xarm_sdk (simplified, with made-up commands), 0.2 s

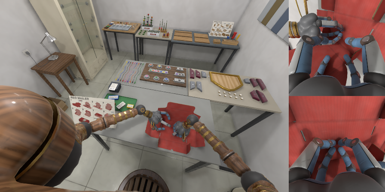R 584 -101 23, -2 20 -98, 61 78 14, 18, tips 0 -18 178, 19 0 179, 0 19 179, -19 0 178. L 592 14 119, 18 -77 -61, -85 19 -49, 79, tips 0 49 179, 50 0 179, 0 -50 179, -46 4 178. Base. Camera 103 29 1030, 60 23 -76, 36 -93 0
right.set_servo_cartesian([583.7, -101.0, 23.4, 171.8, -8.0, 142.9])
right.set_gripper_position(78)
right.move_thumb(0.0, -18.3, 178.1)
right.move_index(19.1, 0.1, 178.5)
right.move_middle(0.1, 19.3, 178.5)
right.move_ring(-19.4, -0.2, 178.5)
left.set_servo_cartesian([591.7, 14.4, 118.7, -141.2, -38.2, -129.3])
left.set_gripper_position(345)
left.move_thumb(0.0, 49.3, 179.2)
left.move_index(49.5, 0.4, 178.7)
left.move_middle(0.0, -49.7, 178.8)
left.move_ring(-46.0, 3.7, 178.5)
base.move(0.0, 0.0, 0.0)

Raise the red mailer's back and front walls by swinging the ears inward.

right.set_servo_cartesian([583.0, -101.0, 11.8, 171.5, -8.4, 143.0])
right.set_gripper_position(147)
right.move_thumb(0.0, -34.2, 185.0)
right.move_index(19.4, 0.1, 178.6)
right.move_middle(0.1, 19.5, 178.6)
right.move_ring(-36.4, 3.7, 185.5)
left.set_servo_cartesian([616.0, 14.0, 122.3, -142.8, -39.2, -121.7])
left.move_thumb(0.0, 48.7, 179.2)
left.move_index(49.6, 0.4, 178.6)
left.move_middle(0.0, -49.8, 178.8)
left.move_ring(-58.2, 6.0, 180.5)
base.move(0.1, 0.0, 0.0)
